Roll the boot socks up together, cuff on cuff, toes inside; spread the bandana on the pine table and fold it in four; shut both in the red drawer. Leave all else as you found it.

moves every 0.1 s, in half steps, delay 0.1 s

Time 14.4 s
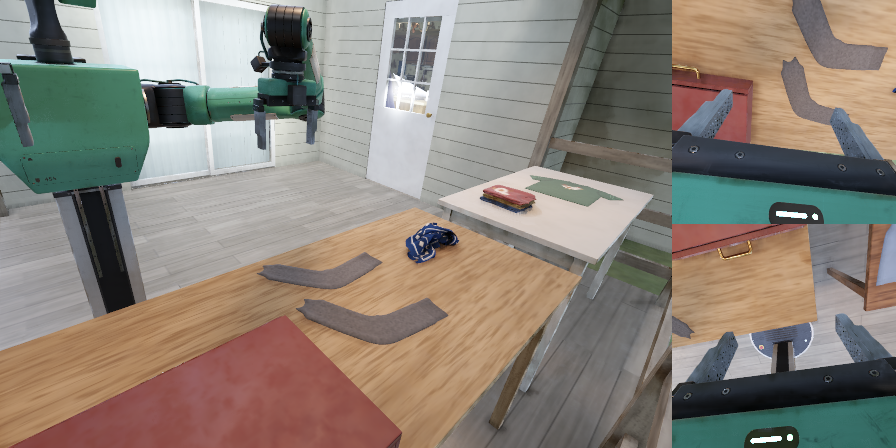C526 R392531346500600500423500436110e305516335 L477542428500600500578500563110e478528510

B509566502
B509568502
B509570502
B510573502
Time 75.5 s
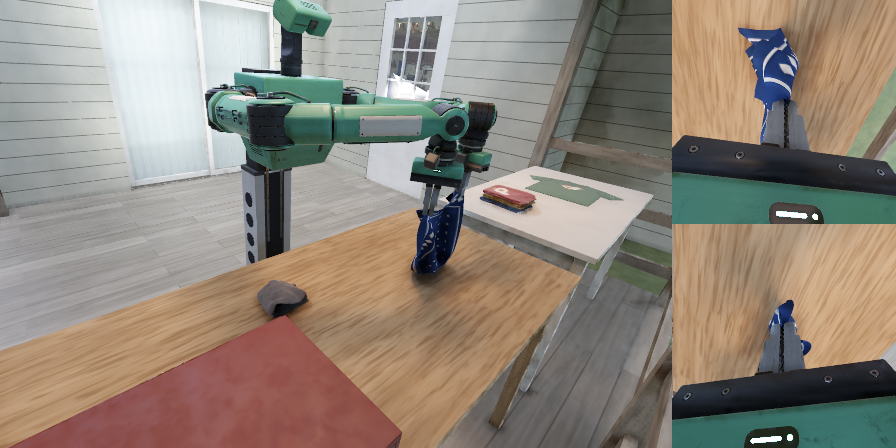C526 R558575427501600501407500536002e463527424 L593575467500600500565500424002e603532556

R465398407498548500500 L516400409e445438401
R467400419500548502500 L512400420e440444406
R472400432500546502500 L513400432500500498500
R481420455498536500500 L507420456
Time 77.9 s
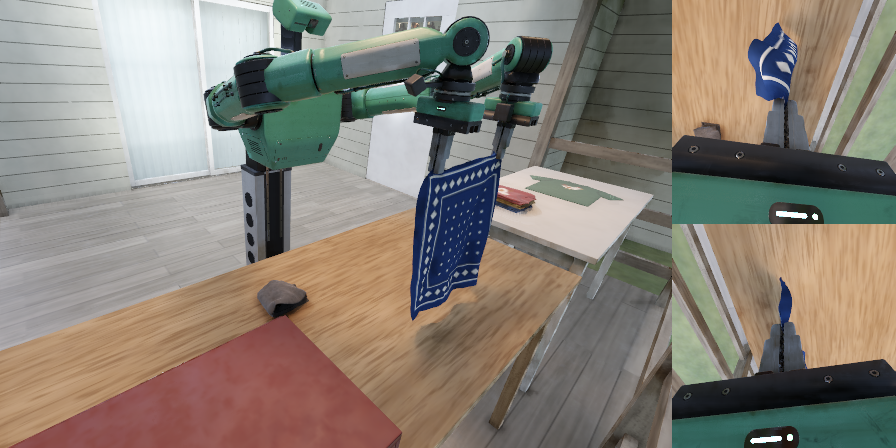C526 R550545403500600501435500576002e461513426 L598545444500600500565501424002e586515533

hold
hold
hold
hold
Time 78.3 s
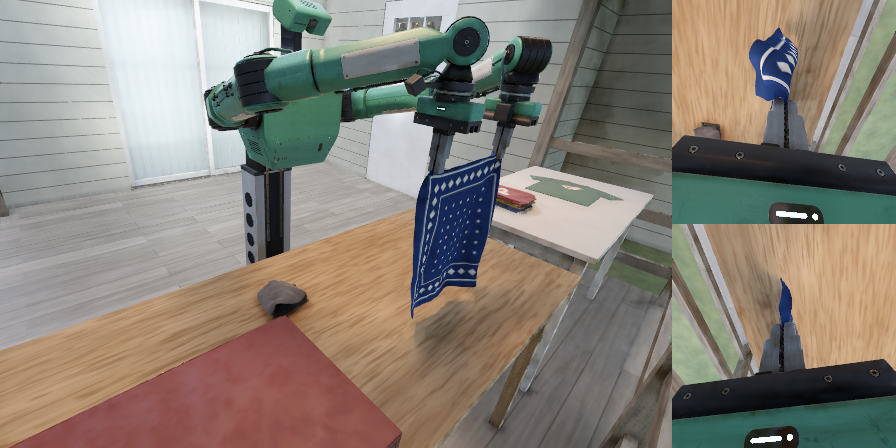C526 R550545403500600501435500576002e461513426 L598545444500600500565501424002e586515533

hold
hold
hold
hold
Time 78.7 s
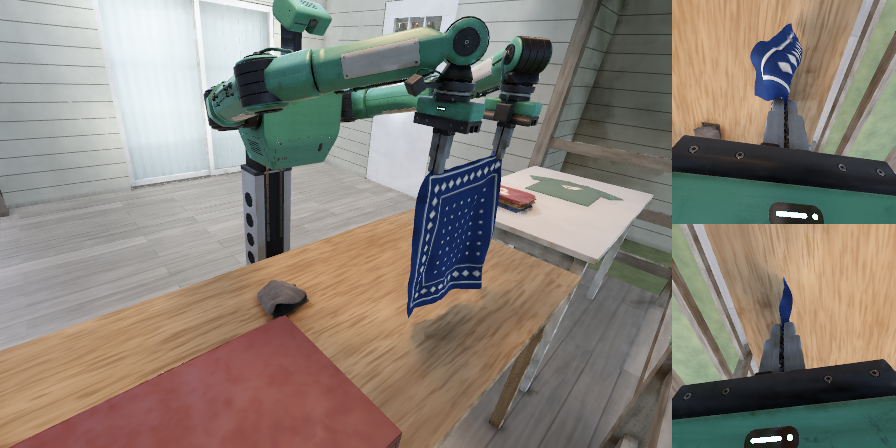C526 R550545403500600501435500576002e461513426 L598545444500600500565501424002e586515533

hold
hold
hold
hold
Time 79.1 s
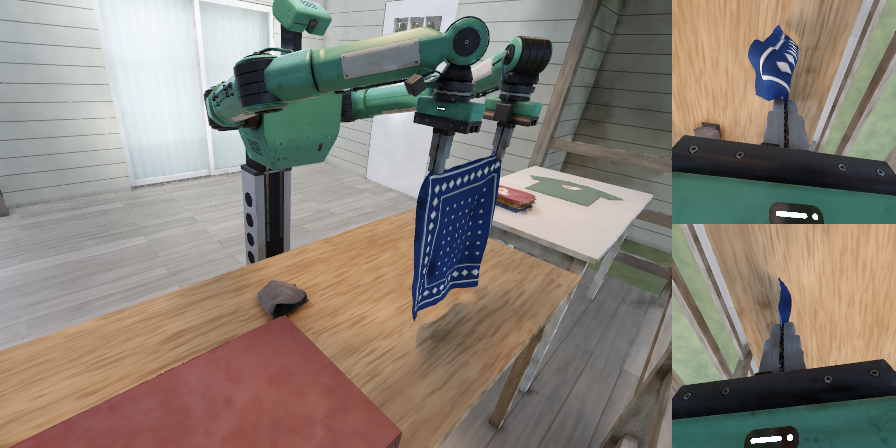C526 R550545403500600501435500576002e461513426 L598545444500600500565501424002e586515533

hold
hold
hold
hold
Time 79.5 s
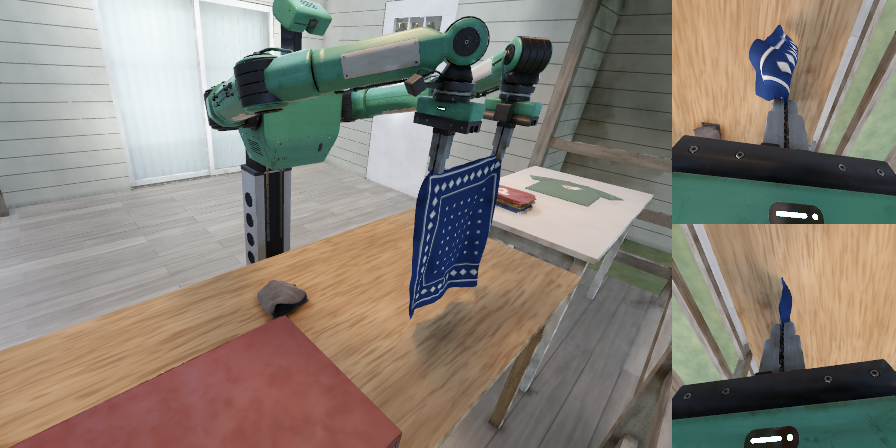C526 R550545403500600501435500576002e461513426 L598545444500600500565501424002e586515533

hold
hold
hold
hold
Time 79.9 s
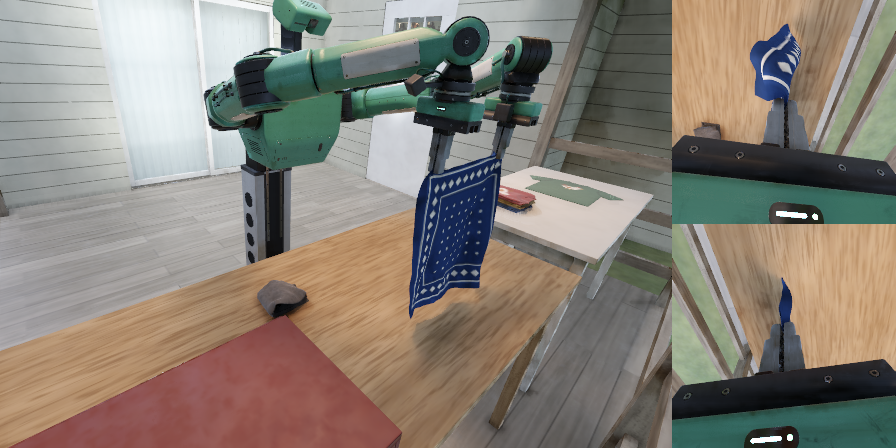C526 R550545403500600501435500576002e461513426 L598545444500600500565501424002e586515533

hold
hold
hold
hold
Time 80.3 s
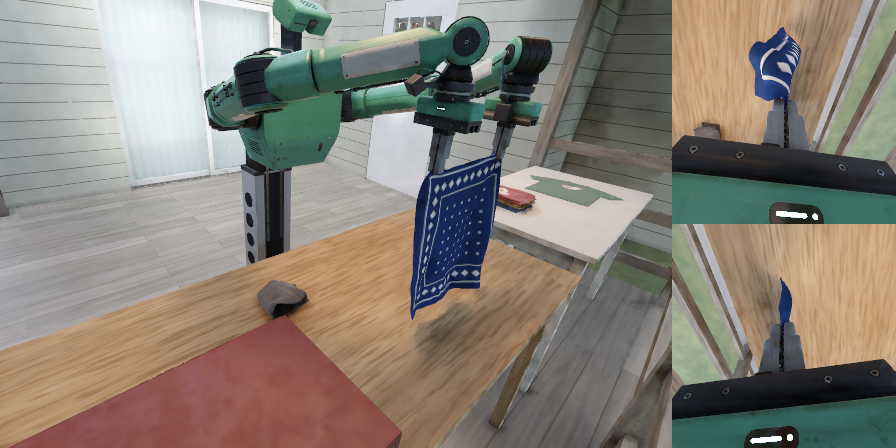C526 R550545403500600501435500576002e461513426 L598545444500600500565501424002e586515533

hold
hold
hold
hold
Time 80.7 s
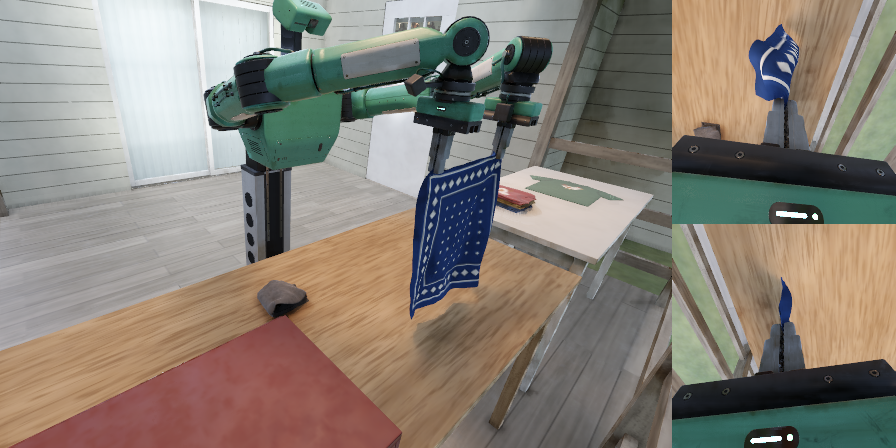C526 R550545403500600501435500576002e461513426 L598545444500600500565501424002e586515533

hold
hold
hold
hold
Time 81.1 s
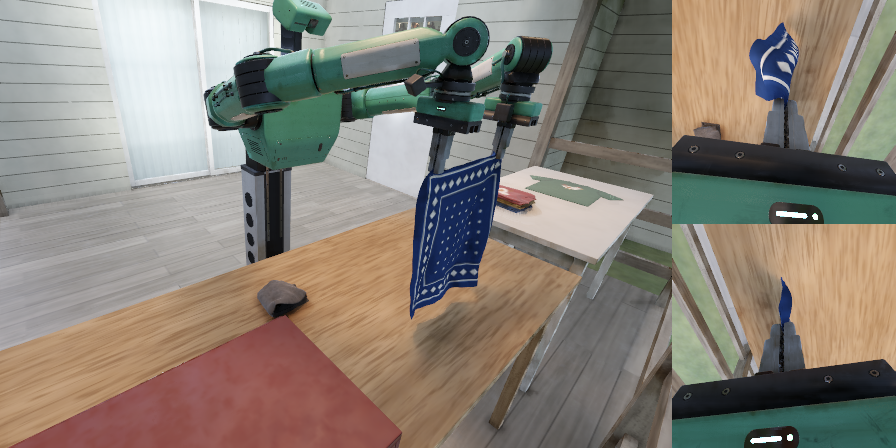C526 R550545403500600501435500576002e461513426 L598545444500600500565501424002e586515533

hold
hold
R497500505 L497500505
R489512508 L489512508500502500500
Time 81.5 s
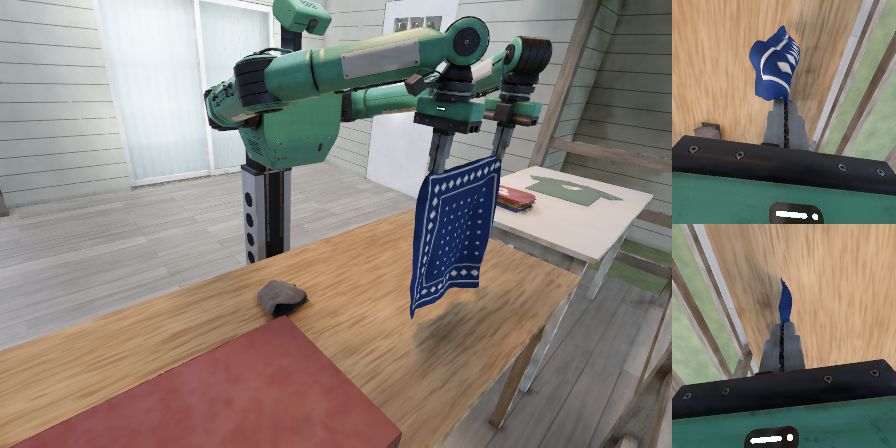C526 R550545403500600501435500576002e461513426 L598545444500600500565501424002e586515533

R480526514 L480526514500504500500
R466548521 L466548525500506500500
R451566532 L454564536500506500500
R442574544 L444574546500510500500
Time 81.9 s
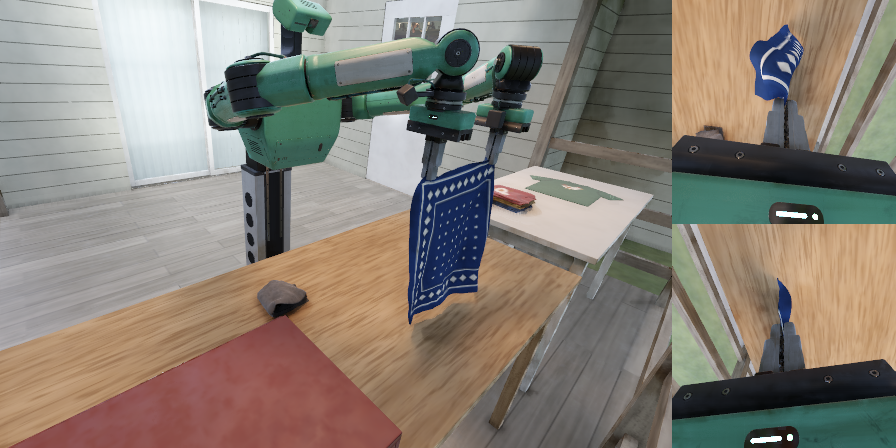C526 R546550405500600500435500576002e456516423 L595550446500600500564500423002e590519536

R437574552 L437572554500512500500
R434570558498502498500 L432570559498514500500
R433568561 L433568561498516500500
R433570563 L433570563500518500500
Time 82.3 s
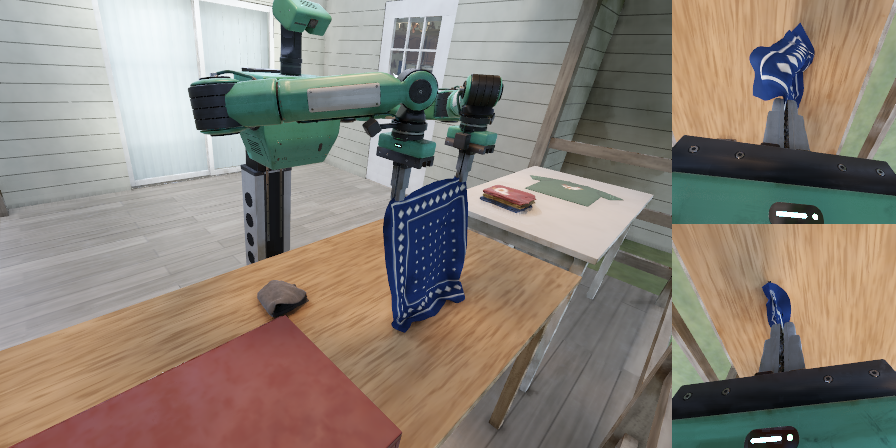C526 R532567416501600499435502576002e437526414 L581567458501600499556498417002e599530549

R437572560500500500500 L435572562500518500500
R442574557500500498500 L441576559500518500500
R446578558498500498500 L444578558498520498500
R446580558498500498500 L446578556498520498500
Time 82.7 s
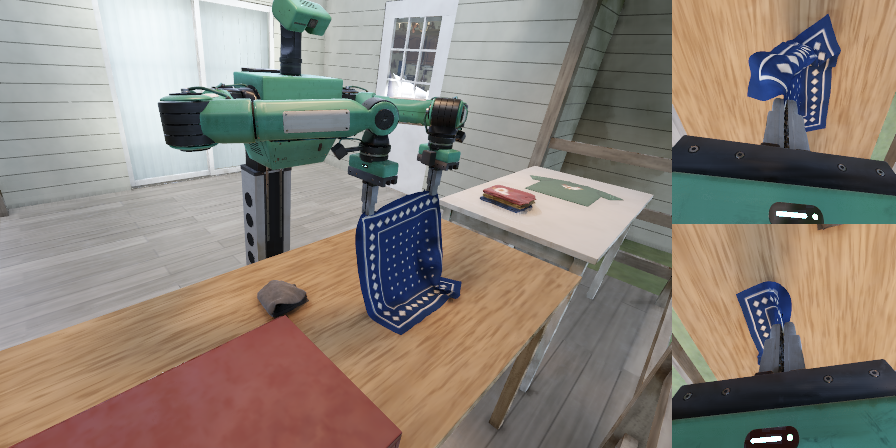C526 R521581427502600498435503576002e428532412 L570581469502600498547498412002e603536555

R446580558 L446580558500520498500
R446580556500500498500e467532499 L446580558500520498500
R446582556498500498500 L444580558500520498500e504538520
R446580556498500498500 L446580558498520498500e502536518
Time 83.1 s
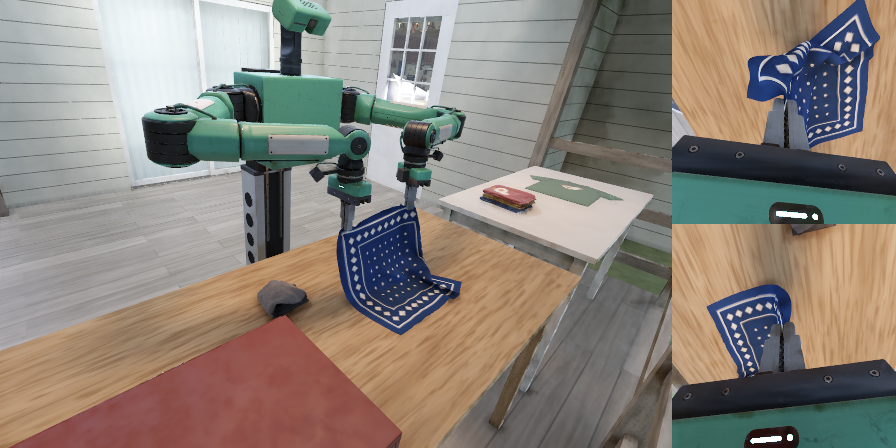C526 R510598439504600497435505576002e420539411 L559598480504600497533496406002e604545561

R448578557 L448580557498520498500
R452578553498500498500 L450578555500518498500
R453578552 L453576552500518498500
R457574548498500498500 L459574547500516498500
